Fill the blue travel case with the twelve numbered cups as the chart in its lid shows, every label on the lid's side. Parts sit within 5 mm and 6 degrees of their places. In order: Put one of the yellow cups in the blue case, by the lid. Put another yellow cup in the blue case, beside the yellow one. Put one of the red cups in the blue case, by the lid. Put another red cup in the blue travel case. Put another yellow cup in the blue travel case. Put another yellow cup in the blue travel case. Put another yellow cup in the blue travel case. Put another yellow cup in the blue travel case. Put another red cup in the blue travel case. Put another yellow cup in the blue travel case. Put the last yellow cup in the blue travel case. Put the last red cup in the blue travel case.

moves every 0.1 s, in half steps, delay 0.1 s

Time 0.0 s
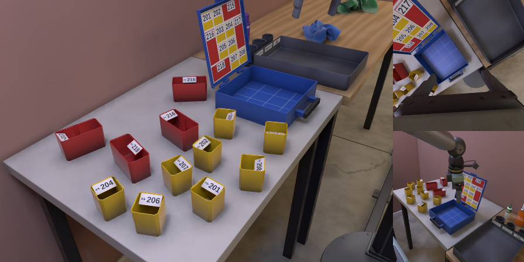C535 R575572487488599505592509539110e636486417

hold
R490502497502508502500
R475506495503520508460
R446514487504542518460
R414522477506566528460
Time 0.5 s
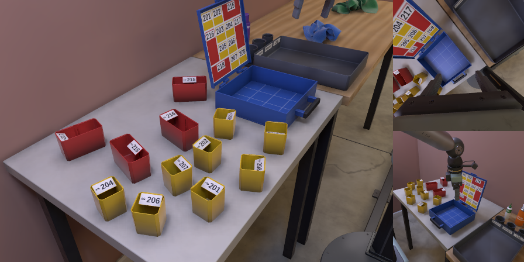C535 R569574486483598509596514523070e636486417

R397528465501582536460
R391530455491586541466
R392532447481588541500
R395534437470590536500
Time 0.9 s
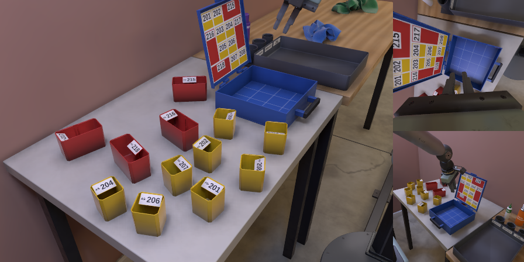C535 R546580476466592521583539461017e631486416

R402536426461590527500
R407536417454590520500
R414538412452590516500
R421538405453590514500
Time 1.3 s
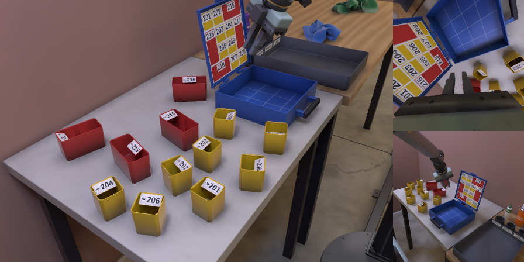C535 R525588459464592516530528409017e617489416

R429536400453590512500
R436534395453592512500
R444534392455592510500
R449534386456592506500
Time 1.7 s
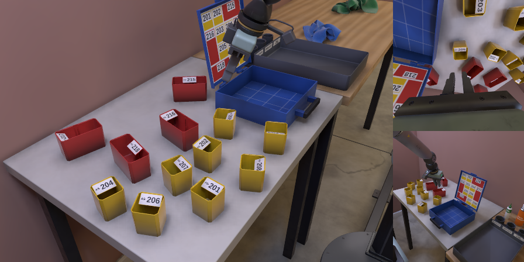C535 R511596436464593509462494408017e605493408

R455534385456590504500
R463532384456590504500
R469530381458592499500
R474532378459594493500
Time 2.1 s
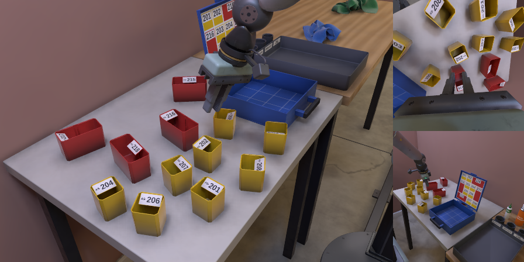C535 R502603410467594502414471459017e596499394

R480532378463594483500
R488534378472596469500
R495536382482592466500
R498540391490586467500
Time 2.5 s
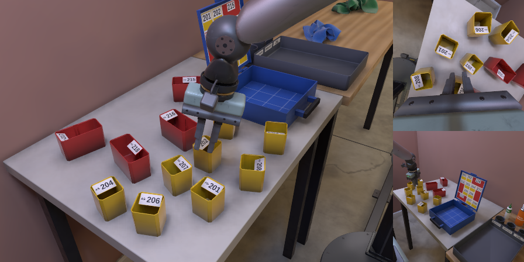C535 R499611383486599499406487532017e587512374

R501534417495570474500
R502526449498544484500
R501512476501522494500
R499504492500508498500
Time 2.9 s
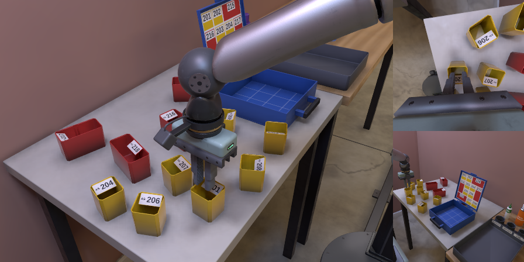C535 R499616370500600500423500564017e582522365

hold
R500500502500500500500
hold
hold
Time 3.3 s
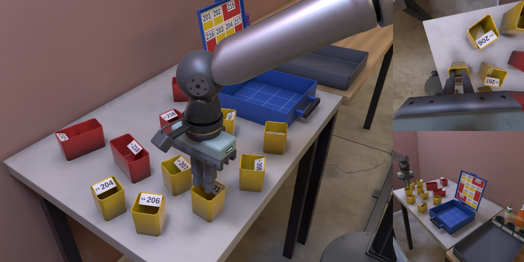C535 R499617370500600500424500565017e582522365

R500516502
R500534502
R500538500
R500530500
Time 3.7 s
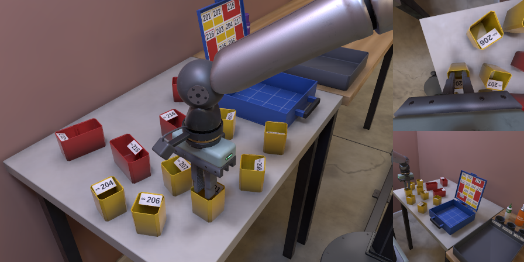C535 R499622370500600500424500565017e581525364

R500520500
R500510500500502500515
hold
hold
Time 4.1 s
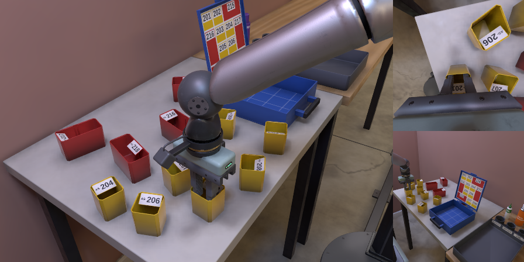C535 R499625370500600500424500565029e580526364

R500500500
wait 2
R500484500
R500464502500498500500
R504436516500492500500
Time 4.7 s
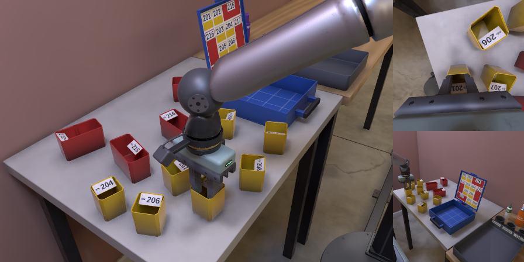C535 R499621370500600500424500565029e581524364

R509416535500482500500
R515416569500468500500
R521434600500454500500
R525462618500446500500
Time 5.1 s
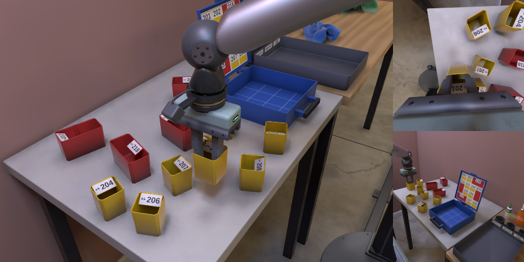C535 R502605385500600500411500545029e586513374

R526484624500442500500
R526498626500440498500
R529500629500440498500
R529500629500440500500
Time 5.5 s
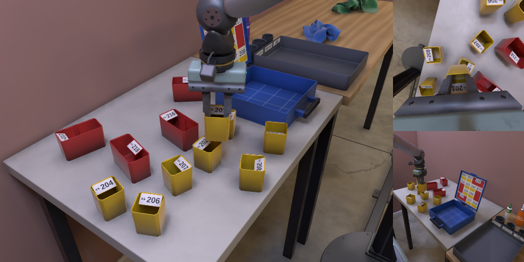C535 R508603412500600499400500502029e587506389

R527500630502440500500
R527500630502440500500
R526500628500440500500
R527500632500438500500
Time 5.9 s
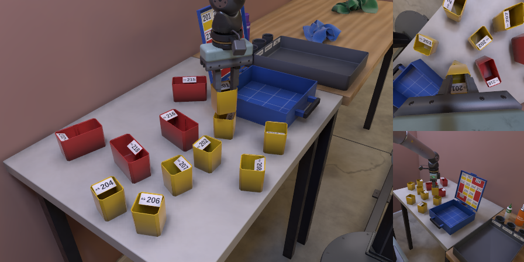C535 R514603441500600500409500458029e587504404

R527504630500440500500
R525510620500444500500
R521516604502452500500
R513514573502466500500
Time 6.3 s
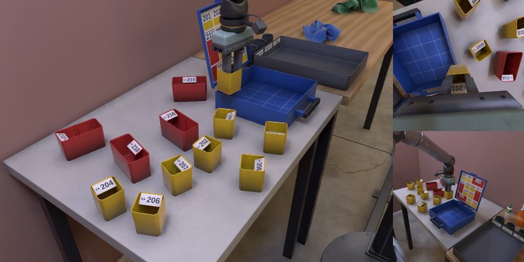C535 R520605467500600500434500425029e585506419

R507510541500480500500
R502504518
R501502506
hold
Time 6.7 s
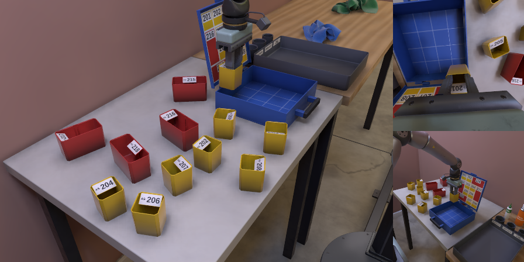C535 R521606473500600500441500419029e584507423

hold
hold
R502508498
R501518496502500502500
R499534496
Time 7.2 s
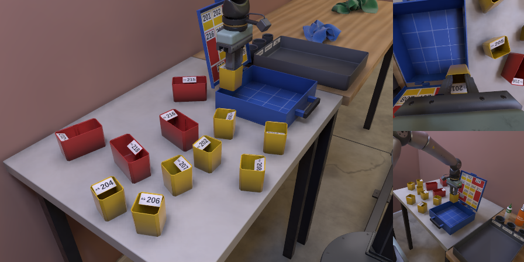C535 R521608473500600500441500419029e584507422

R498546498
R498556500
R498554500
R498544500
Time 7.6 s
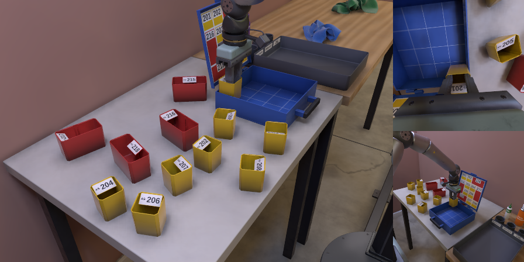C535 R521619472500600501441500419029e579511424

R498532500
R500520500
R500510500
hold
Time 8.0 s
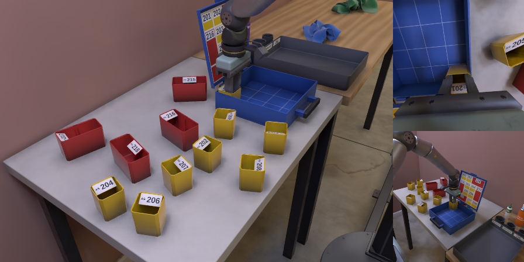C535 R520624473499600501441500419029e577513425

hold
R502502500500500500493
hold
R500500500
hold
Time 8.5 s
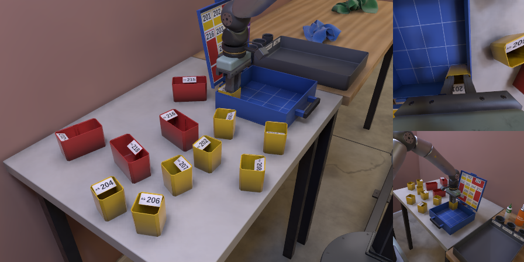C535 R521624472499600501441500419022e577513425

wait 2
R500486500
R500468500
R499450496
R496446486502500504494
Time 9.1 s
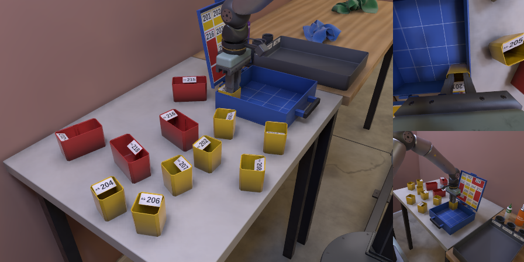C535 R521620472499600501441500419022e580510423

R485460464506500517500
R474480437512500527500
R464494406511498535500
R459498384509498537500
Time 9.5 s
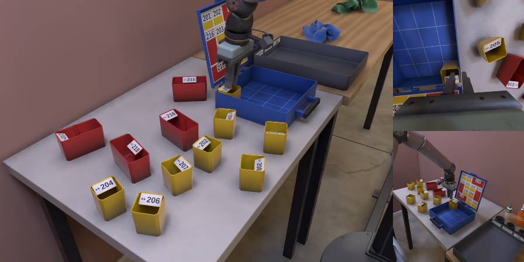C535 R516612462485599507442496419016e589502415

R462498376502498528500
R463500372496498513500
R468504373491498493500
R472508373489498477500
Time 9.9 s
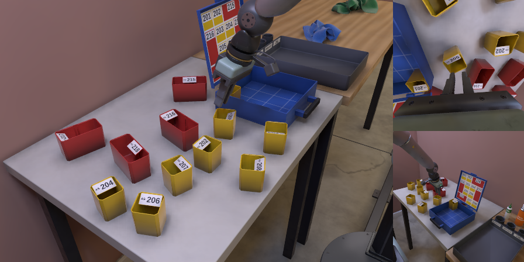C535 R508612434469595506444487418016e591501404

R477516382491500465500
R483518397493500461500
R491516429496498468500
R495512462497498480500
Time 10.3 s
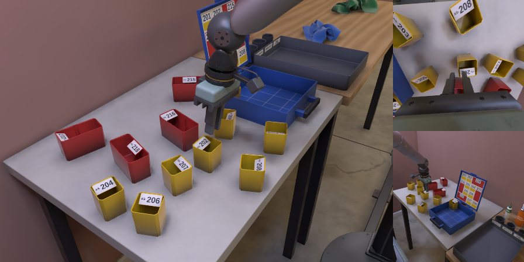C535 R503615410494600500442497418016e581510393

R498506482499500492500
hold
hold
hold
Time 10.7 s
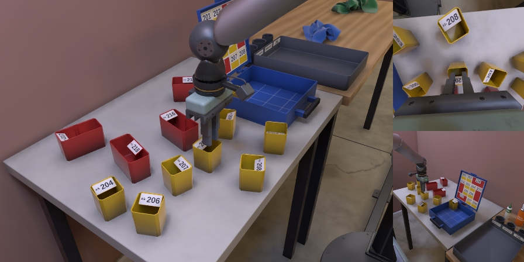C535 R503616407500600500442500418016e580511392

R500518502
R500534502
R500538500
R500528500
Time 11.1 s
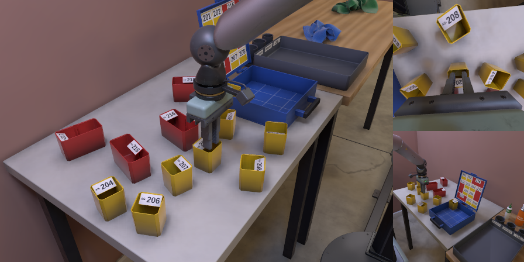C535 R503621407500600500442500418016e577514392

R500518500
R500510500500500500516
R500504500
hold
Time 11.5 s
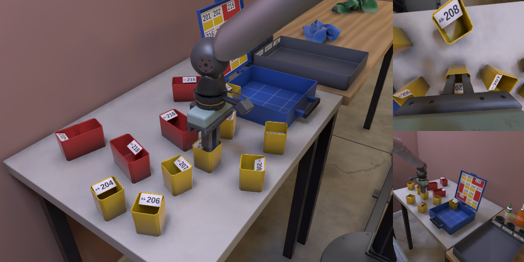C535 R503625407500600500442500418030e576515392

hold
hold
hold
R500486500
R500466502
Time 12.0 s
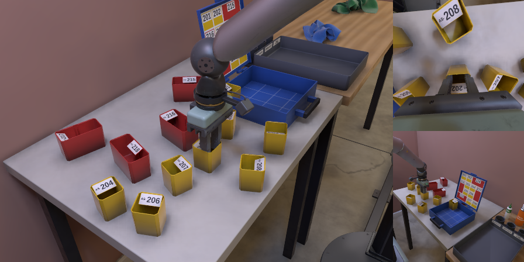C535 R503624407500600500442500418029e577514392

R504436516
R510414533
R520416562
R529434587
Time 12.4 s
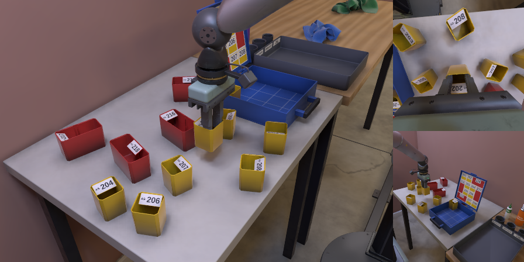C535 R506608414500600500442500418029e584507396

R536462604
R538484608
R536498610
R537500612
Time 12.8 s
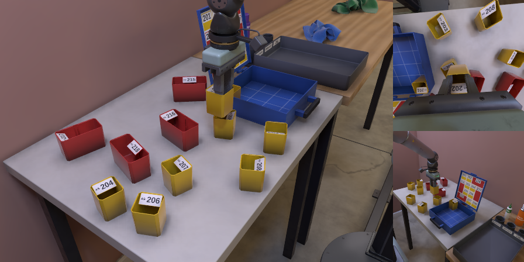C535 R513603438500600500442500418029e588503406

R539500612500502500500
R537500612
R537502612
R536504610
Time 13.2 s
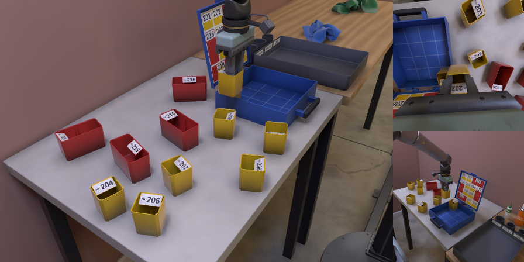C535 R522603463500600500442499419029e588503416

R535510602
R532516589
R520516562
R511510535
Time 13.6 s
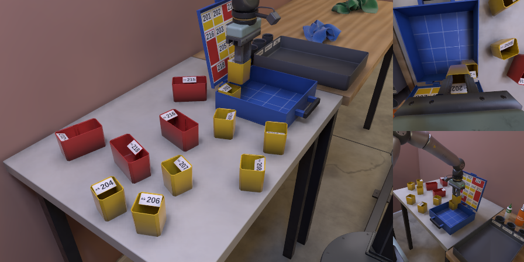C535 R528605482500600499442499419029e586506426

R506504515
hold
R500500500
hold
hold
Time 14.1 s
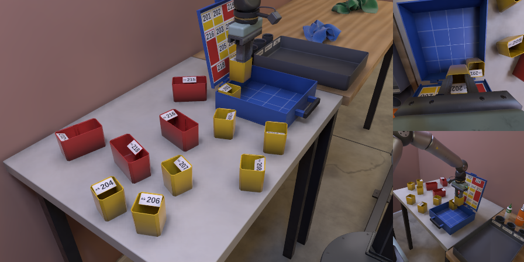C535 R529606484500600500442500419029e586506427

R500508498
R499518496
R498534498
R498546500
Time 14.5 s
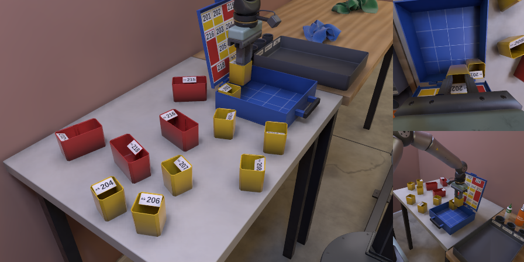C535 R529610483500600500442500419029e584507427

R498554500
R498554498
R498546500
R498534500
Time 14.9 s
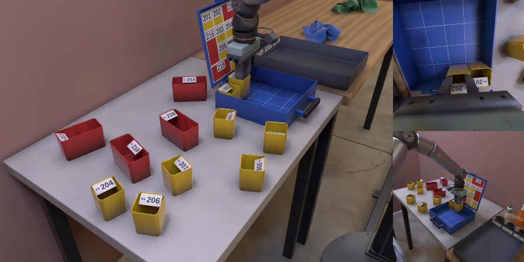C535 R528621483500600500442500419029e580512429

R500520500
R500510500
hold
hold
hold
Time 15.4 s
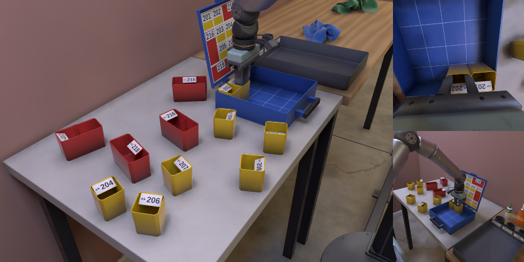C535 R528624483500600500442499419029e579513430

R500502500500500500493
hold
hold
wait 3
R500484500
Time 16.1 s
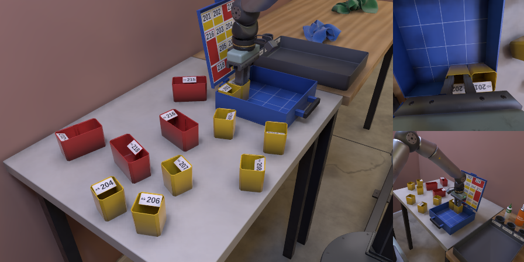C535 R528624483500600500442500419022e579513430

R500468498
R498452496500498500500
R497446490504492503496
R492458469515474510500
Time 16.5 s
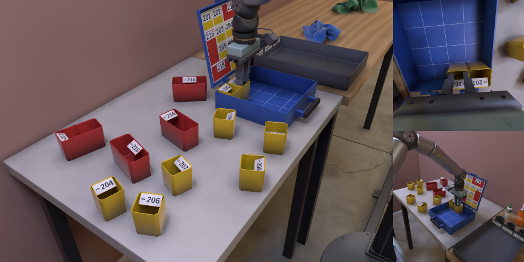C535 R528616483499600500443500418022e583508427

R484480442524456515500
R471494417534438516500
R459498402542426515500
R443498398546422512500
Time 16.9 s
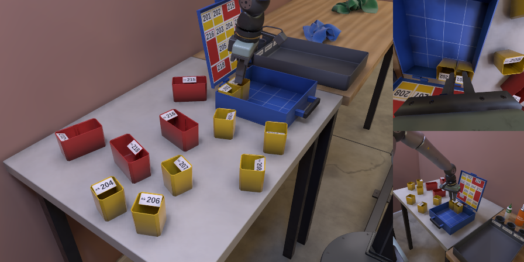C535 R523612469485597518477514404018e592500414

R428500410547424504500
R409500449545426492500
R392500492546428480500
R394502538546432466500
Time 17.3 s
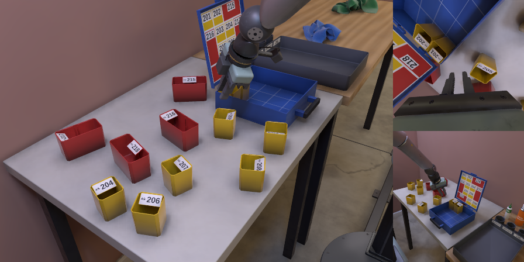C535 R506612454469588537532546417018e585505401

R405502565544434452500
R417502589538432439500
R428504598531432429500
R438510599523436428500
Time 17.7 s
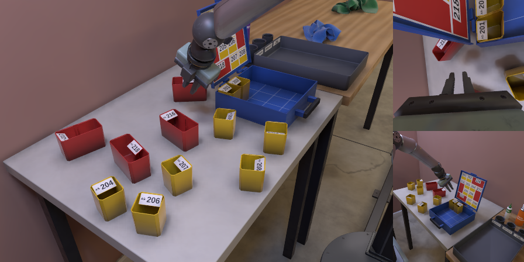C535 R485612469481585550584540463018e568522413

R449514589514444434500
R466512567508460453500
R481506539505476473500
R490500515501488490500
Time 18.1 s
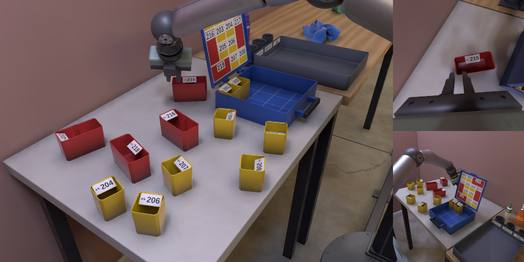C535 R476615486500584554600501500018e558541426

R497500504500496498500
hold
hold
hold
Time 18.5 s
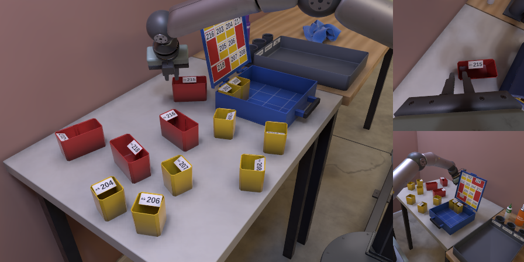C535 R476615487500584554600498503018e558541427

hold
R500518512
R499536524
R500542528
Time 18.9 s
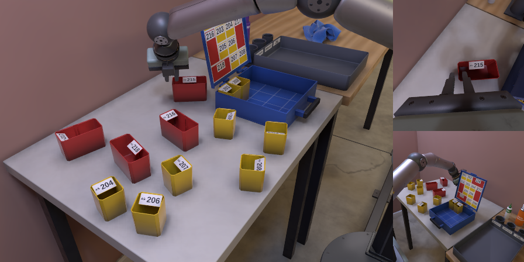C535 R476619489500584554600498503018e557544428

R499532522
R500522514
R501510506
R500502502
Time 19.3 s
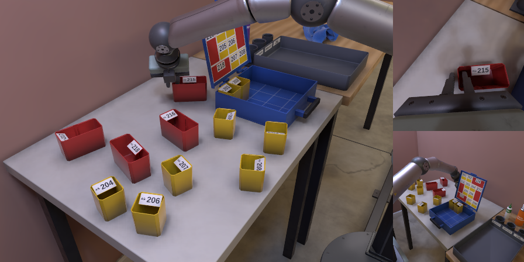C535 R475624493500584554600498503018e556547430

hold
hold
R500500498500500500482
hold
hold
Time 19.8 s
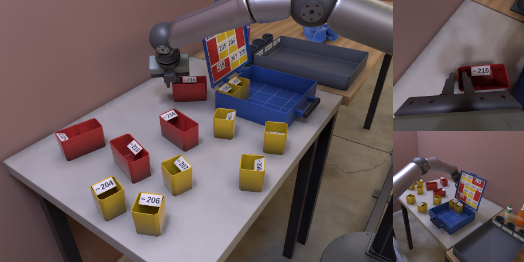C535 R475624493500584554600498503001e556547430

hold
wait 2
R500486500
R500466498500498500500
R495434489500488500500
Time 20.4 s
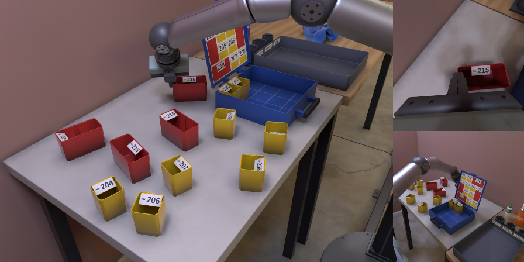C535 R475622493500584554600498503001e557545430

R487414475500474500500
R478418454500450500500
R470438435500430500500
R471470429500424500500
